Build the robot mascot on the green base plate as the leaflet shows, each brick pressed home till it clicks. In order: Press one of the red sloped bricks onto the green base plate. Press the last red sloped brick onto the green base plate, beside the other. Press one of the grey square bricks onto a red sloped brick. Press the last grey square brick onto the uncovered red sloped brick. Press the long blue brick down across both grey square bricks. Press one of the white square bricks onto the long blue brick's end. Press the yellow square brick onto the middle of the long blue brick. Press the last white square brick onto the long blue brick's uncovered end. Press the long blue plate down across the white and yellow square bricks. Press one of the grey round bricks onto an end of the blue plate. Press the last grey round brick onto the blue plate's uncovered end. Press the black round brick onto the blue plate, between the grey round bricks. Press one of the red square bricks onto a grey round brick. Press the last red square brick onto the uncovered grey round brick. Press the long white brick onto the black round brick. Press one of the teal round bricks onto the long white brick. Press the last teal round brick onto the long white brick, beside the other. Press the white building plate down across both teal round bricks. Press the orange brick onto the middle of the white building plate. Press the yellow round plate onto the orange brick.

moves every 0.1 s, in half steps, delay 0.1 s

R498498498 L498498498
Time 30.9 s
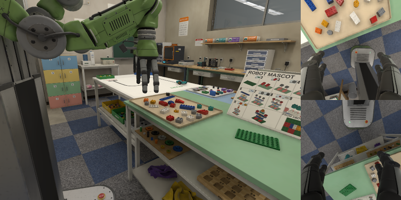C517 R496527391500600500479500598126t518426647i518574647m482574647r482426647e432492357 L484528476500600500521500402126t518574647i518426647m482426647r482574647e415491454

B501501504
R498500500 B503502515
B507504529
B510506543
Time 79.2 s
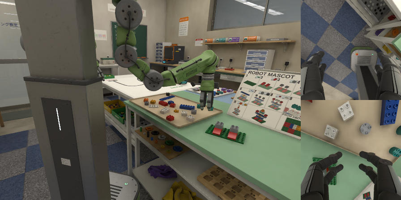C517 R576571460506600496547501588042t518471647i518529646m482529646r482472646e502533446 L393551547500600500596500473126t518574647i518426647m482426647r482574647e380515475

R449502619505492505500
R453502610505492505500
R460504594503492505500
R467502578503494505500
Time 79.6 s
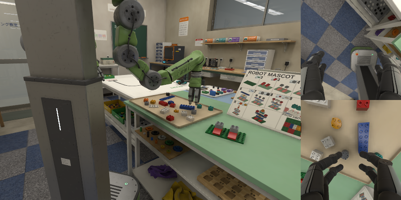C517 R566571484502600498542500591042t518471647i518529646m482529646r482472646e499534453 L393551547500600500596500473126t518574647i518426647m482426647r482574647e380515475

R475500558503496504500
R482500541
R490500520
R495498507
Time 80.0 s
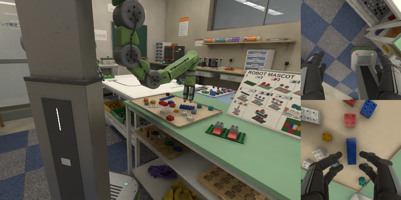C517 R561572495500600499540501592042t518471647i518529646m482529646r482472646e499533457 L393551547500600500596500473126t518574647i518426647m482426647r482574647e380515475

hold
hold
R497522496502498502500
R495544497
R496550499502498500500
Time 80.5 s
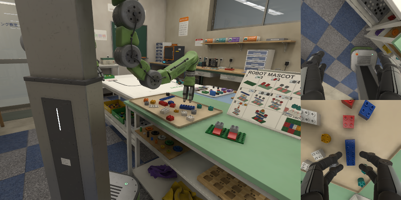C517 R561575495499600500539500592042t518471647i518529646m482529646r482472646e498536456 L393551547500600500596500473126t518574647i518426647m482426647r482574647e380515475

R498540500t500504499i500498500m500497500r500502500
R498530498t500506499i500492500m500495500r500508500
R500520498t500505500i500490500r500504500
R500510498t500504500i500495500m500495500r500504500
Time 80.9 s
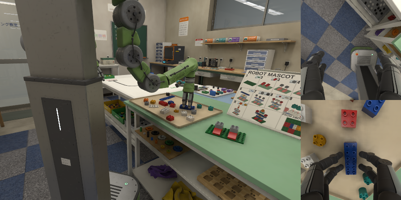C517 R561583495500600501539500592033t518476646i518525647m482526646r482476646e497538456 L393551547500600500596500473126t518574647i518426647m482426647r482574647e380514475

Rt500504500i500496500m500495500r500504500
Rt500499500i500501500m500495500
R498500498t500504499i500492498m500494498r500506498
Rt500514495i500479492m500481493r500518493
Rt500522491i500469486m500471487r500529487
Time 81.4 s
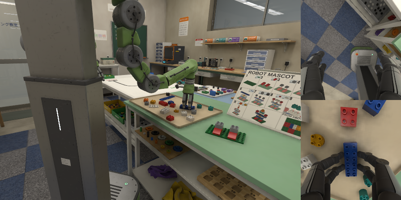C517 R561584495500600501539499592029t518477647i518522647m482522647r482478647e497539456 L393551547500600500596500473126t518574647i518426647m482426647r482574647e380515475

R498496498t500523490i500468484m500469485r500531485
R500482498t500524489i500466483m500468484r500532484
R501462496
R506444478500502500500m500467484r500532485
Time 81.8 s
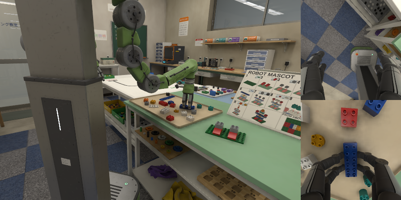C517 R561583495500600501539499592025t518479646i518520646m482520646r482479645e497538456 L393551547500600500596500473126t518574647i518426647m482426647r482574647e380515475

R513438454500504500500
R525450421500508502500
R535466393500510502500
R540480377498510500500
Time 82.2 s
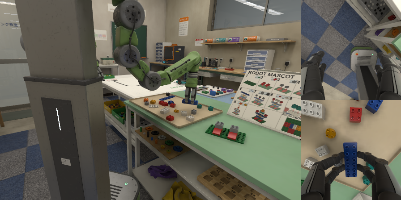C517 R564572486500600501541499591025t518479646i518520646m482520646r482479645e498534454 L393551547500600500596500473126t518574647i518426647m482426647r482574647e380514475

R541488373498510500500
R541492373498510500500
R541490373498510500500
R541488373498510498500
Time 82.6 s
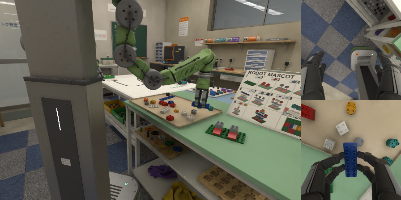C517 R574569457499600502549499587025t518479646i518520646m482520646r482479645e503531445 L393551547500600500596500473126t518574647i518426647m482426647r482574647e380514475

R539490373498510498500
R538490380498510498500
R535490391498508500500
R529492404498508500500
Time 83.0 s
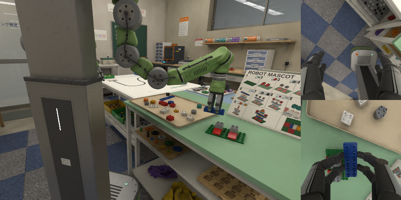C517 R583567432500600501555499584025t518479646i518520646m482520646r482479645e511528437 L393551547500600500596500473126t518574647i518426647m482426647r482574647e380514475

R525494421498506498500
R518494441500504498500
R512494459
R503496477
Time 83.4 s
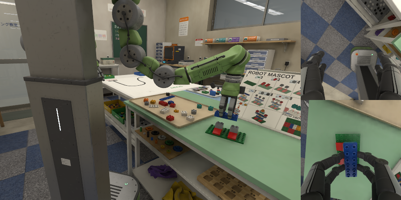C517 R587566418499600501558499582025t518479646i518520646m482520646r482479645e516526433 L393551547500600500596500473126t518574647i518426647m482426647r482574647e380514475

R500496492
R500496498498500498500
hold
R498502500
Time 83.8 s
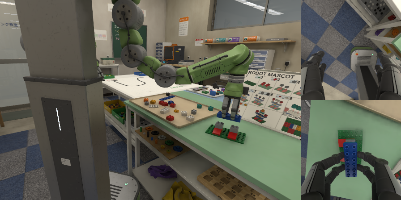C517 R588566415500600501558500581025t518479646i518520646m482520646r482479645e517525432 L393551547500600500596500473126t518574647i518426647m482426647r482574647e380515475

R496516501500502500500
R496530503498504498500
R496534501
R498528500
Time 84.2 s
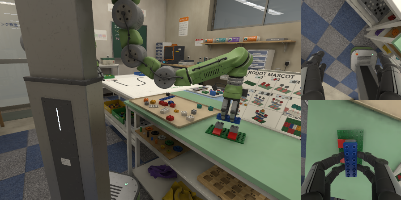C517 R588569416500600500559500581025t518479646i518520646m482520646r482479645e516527432 L393551547500600500596500473126t518574647i518426647m482426647r482574647e380515475

R498516500
R500506500
R498502502
R496502503
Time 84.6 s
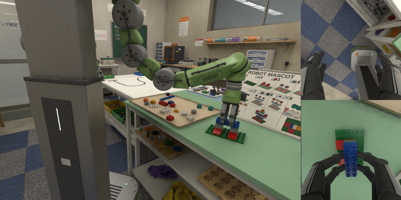C517 R588573416500600499559500580025t518479646i518520646m482520646r482479645e515529433 L393551547500600500596500473126t518574647i518426647m482426647r482574647e380515475

R492502502
R491502498
R495502495
R499502494
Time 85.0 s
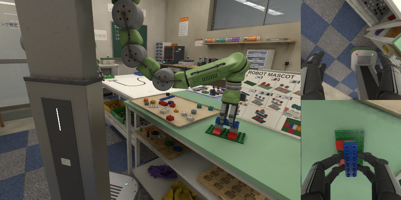C517 R588573416501600500559500580025t518479645i518520646m482521646r482479645e515529433 L393551547500600500596500473126t518574647i518426647m482426647r482574647e380515475

R501502496
R502502498
R502502502
R499502504
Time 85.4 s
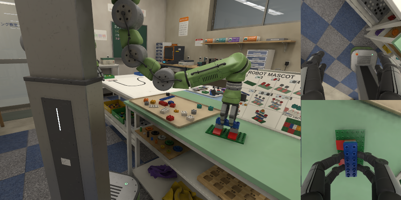C517 R588573415500600500559500580025t518479646i518520646m482520646r482479645e515529432 L393551547500600500596500473126t518574647i518426647m482426647r482574647e380515475

R496506503
R494512499
R494520499500500502500
R492528500
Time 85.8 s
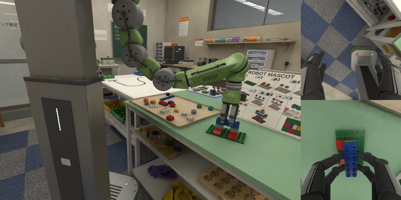C517 R588574416501600499559500580025t518479645i518520646m482521646r482479645e515530433 L393551547500600500596500473126t518574647i518426647m482426647r482574647e380514475

R492534500501500504500
R490538500
R490536500
R490534500t500518493i500474489m500475489r500525490
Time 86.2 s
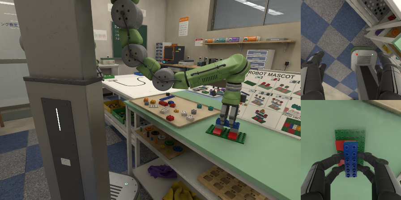C517 R588575416501600500559500581025t518480645i518520645m482520645r482480645e515530432 L392551547500600500596500473126t518574647i518426647m482426647r482574647e380515475

R492522500t500506499i500490498m500491498r500509498
R494510499500500502500t500499500i500500501m500500501r500499500
R496504501t500498500i500500501m500501500
R496498501t500498500i500501500r500498500
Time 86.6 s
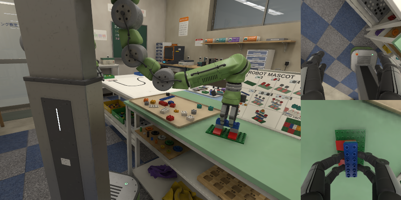C517 R588574416501600500559500580027t518479646i518522646m482522646r482479645e515530432 L392551547500600500596500473126t518574647i518426647m482426647r482574647e380515475

R498494498t500498500i500501499m500501499r500498500
Rt500496500i500503499m500503500r500496500
Rt500497500m500503500r500497500
Ri500503500m500503500
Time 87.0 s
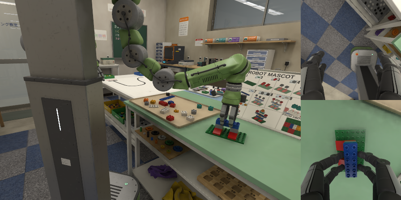C517 R588574416500600500559500581033t518475646i518524646m482524646r482476646e515530432 L393551547500600500596500473126t518574647i518426647m482426647r482574647e380515475

R498494500t500499501i500503501m500503501r500498501
R496478503t500498501i500503501r500498501
R490460512500498500500m500502501r500498501
R473458538500488500500m500501500
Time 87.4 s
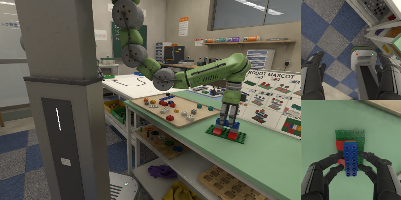C517 R588573416500600500559500580039t518473646i518527646m482528646r482473646e515529433 L393551547500600500596500473126t518574647i518426647m482426647r482574647e380514475

R457468568500478500500m500501500r500499500
R441482592500470500500
R432494606500466502500
R429504613500464502500t500499500
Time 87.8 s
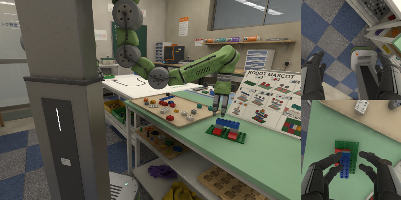C517 R580566428501600499548500588041t518472647i518528647m482529647r482471647e507529438 L393551547500600500596500473126t518574647i518426647m482426647r482574647e380515475

R429508613500464502500
R434514606500466502500
R438518596502470502500
R448520582502474502500
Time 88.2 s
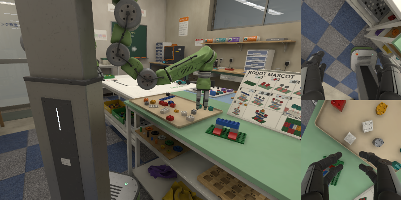C517 R566567451501600499524501597041t518471647i518528647m482529647r482471647e493531444 L393551547500600500596500473126t518574647i518426647m482426647r482574647e380514475

R456520566502478502500
R467516550502484502500
R475512536500490502500
R486506519
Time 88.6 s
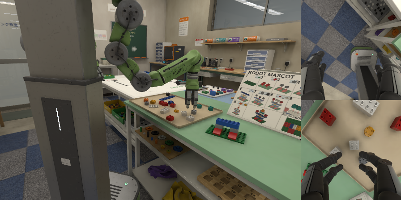C517 R557571466501600499509501600042t518471647i518528647m482529647r482471647e487534445 L393551547500600500596500473126t518574647i518426647m482426647r482574647e380514475

hold
hold
hold
R499522496502498502500
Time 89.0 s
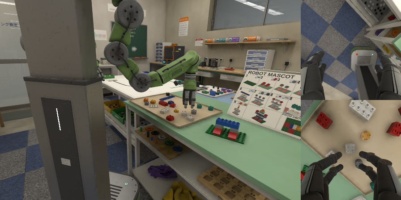C517 R555572469500600499507501600042t518471647i518528647m482529647r482471647e486535446 L393551547500600500596500473126t518574647i518426647m482426647r482574647e380514475

R497544496504498501500e491516496
R498550498
R498542498t500503500i500497500m500497500r500503500
R500530498t500508500i500495500m500495500r500505500
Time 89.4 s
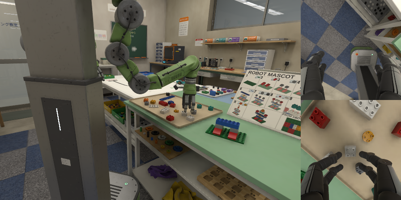C517 R555579468499600501506499600042t518471647i518528647m482529647r482471647e485537445 L393551547500600500596500473126t518574647i518426647m482426647r482574647e380515475

R500518498t500505500i500495500m500495500
R500508498t500505500i500495500m500495500r500505500
R498504498t500504500i500495500m500495500r500505500
Rt500501500i500498500m500498500r500502500
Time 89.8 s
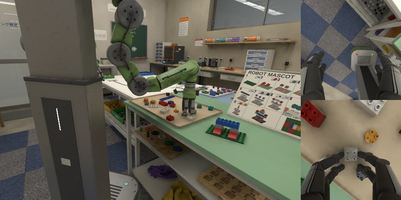C517 R555584468500600501506499600030t518478647i518523647m482523647r482477647e484539445 L393551547500600500596500473126t518574647i518426647m482426647r482574647e380515475

Rt500508497i500487496m500488496r500512496
Rt500517493i500476490m500478490r500522491
Rt500519492i500473488m500476489r500523489
R500496498t500519492i500472487r500516492
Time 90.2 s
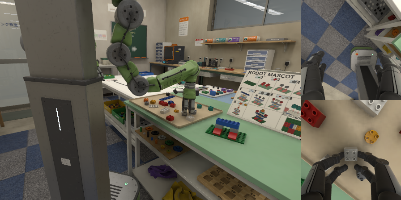C517 R555584468500600501506499600026t518479646i518522646m482511643r482489643e484539445 L393551547500600500596500473126t518574647i518426647m482426647r482574647e380515475

R500482498t500522490i500467484m500486493r500514492
R500466498t500523490m500485493r500515493
R504448489500504500500t500525489i500465483m500483491r500518491
R513436475500510500500
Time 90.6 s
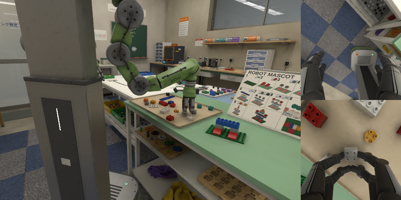C517 R555581468500600501506499600025t518480646i518521646m482505640r482494640e484538445 L393551547500600500596500473126t518574647i518426647m482426647r482574647e380515475

R528436449500520500500
R544444426500528500500
R554458407500532502500
R559470400498532502500
